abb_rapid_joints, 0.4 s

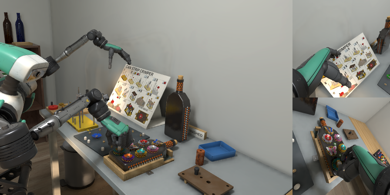R joints 149 70 -111 123 71 -89 81, 548 -286 74, 1 0 -100, 87 -50 1, 6, tips 17 32 107, 18 62 108, 7 43 73, -9 40 65, -22 40 58. L joints 141 55 -81 80 92 -75 35, 666 265 296, 20 -31 -93, -98 -4 -19, 96, tips 15 12 123, 21 -106 124, 4 -106 125, -13 -107 122, -28 -104 102. Torso joints 75. Base. Camera 354 -1146 555, 31 90 -30, 95 -31 4
T_ROB_R: MoveAbsJ [148.7,69.9,-110.6,123.2,70.7,-89.0,80.6], vmax, fine, tool0;
T_ROB_R: g_MoveTo 5.6;
T_ROB_R: Set_thumb [17.0,32.0,106.7];
T_ROB_R: Set_index [17.8,62.1,107.9];
T_ROB_R: Set_middle [6.6,43.0,73.3];
T_ROB_R: Set_ring [-9.5,40.3,65.3];
T_ROB_R: Set_little [-21.6,40.4,58.2];
T_ROB_L: MoveAbsJ [141.2,55.2,-80.9,80.2,91.6,-74.7,35.4], vmax, fine, tool0;
T_ROB_L: g_MoveTo 96.0;
T_ROB_L: Set_thumb [15.1,12.0,123.1];
T_ROB_L: Set_index [21.1,-105.7,124.2];
T_ROB_L: Set_middle [4.0,-106.2,125.3];
T_ROB_L: Set_ring [-12.5,-106.9,121.5];
T_ROB_L: Set_little [-28.1,-104.4,102.2];
Set_torso [75.2];
Set_base [0.0,0.0,0.0];

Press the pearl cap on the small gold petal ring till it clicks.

T_ROB_R: MoveAbsJ [148.9,69.9,-110.3,123.0,71.1,-89.4,80.3], vmax, fine, tool0;
T_ROB_R: g_MoveTo 0.3;
T_ROB_R: Set_thumb [18.0,37.0,106.7];
T_ROB_R: Set_index [18.8,57.0,107.7];
T_ROB_R: Set_middle [6.6,43.1,73.7];
T_ROB_R: Set_ring [-9.5,40.3,65.7];
T_ROB_R: Set_little [-20.7,39.5,60.0];
Set_base [-0.1,0.0,0.0];
